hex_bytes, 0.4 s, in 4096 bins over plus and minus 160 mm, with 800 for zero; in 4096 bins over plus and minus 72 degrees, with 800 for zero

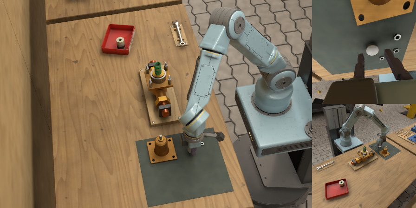R 64 1437 976, 0 100 1, -18 -1 98, 44. Base. Camera 1480, -4 77 64, 100 5 0

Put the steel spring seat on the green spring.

7FE808826800800800623800800800
